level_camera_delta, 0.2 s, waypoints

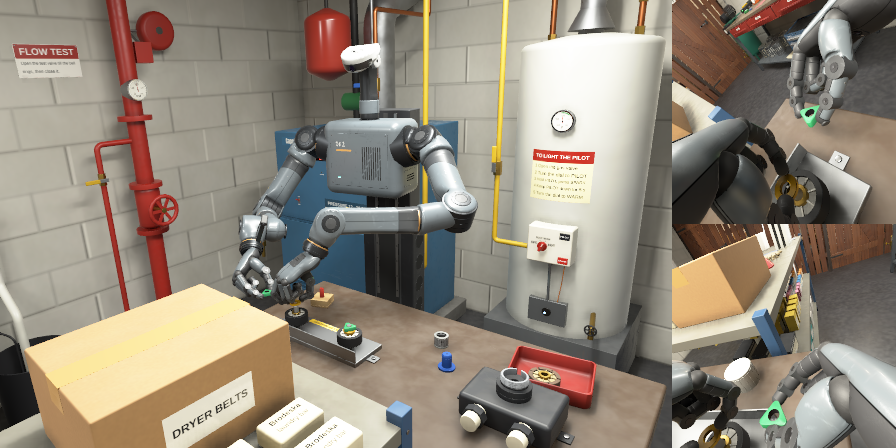R -210 510 1126, 61 60 -52, -73 18 -66, 11, tips 17 26 123, 25 62 125, 6 45 63, -14 43 56. L -126 521 1078, 4 100 1, 92 -4 40, 10, tips 17 -27 108, 25 -63 109, 6 -44 66, -13 -43 58. Camera 1443, -1 28 96, 100 5 0

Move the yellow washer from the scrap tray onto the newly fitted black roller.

R500500500500500500489t500507499i499493498m500500500r500500500 L500505500500500500490t500497499i500505498m500500500r500500500
